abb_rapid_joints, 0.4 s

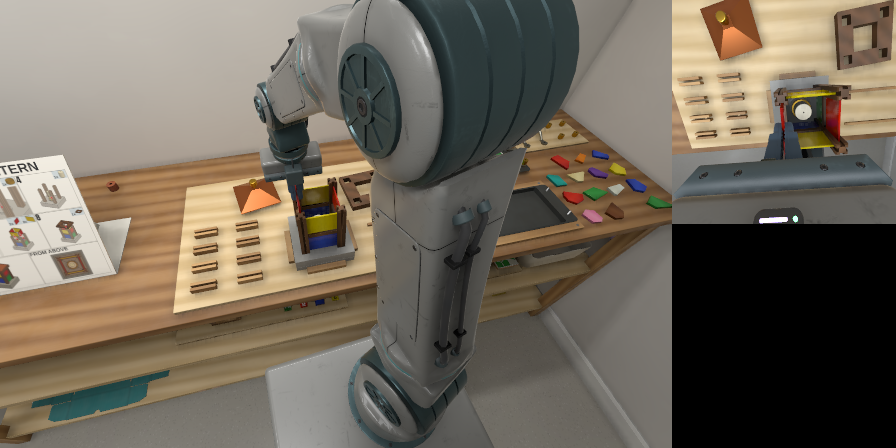R joints -23 7 -12 118 -1 50 16, 461 79 209, 9 -1 -100, -7 -100 1, 3. Torso joints 527. Camera -5 128 682, 60 -18 -78, -29 -96 0
MoveAbsJ [-22.9,6.8,-11.6,118.2,-0.6,50.2,15.7], vmax, fine, tool0;
g_MoveTo 2.8;
Set_torso [526.8];

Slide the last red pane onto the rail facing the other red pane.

MoveAbsJ [-22.5,10.2,-11.3,121.3,0.2,43.7,15.1], vmax, fine, tool0;
g_MoveTo 0.0;
